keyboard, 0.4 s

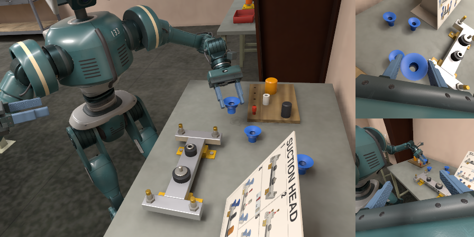R -384 313 566, 81 18 55, 58 -20 -79, 110. L 119 502 785, 14 68 -72, -98 1 -18, 57. Base. Camera 1500, -7 57 82, 99 13 0

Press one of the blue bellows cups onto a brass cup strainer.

L> a53 f7 w13 e7 x11
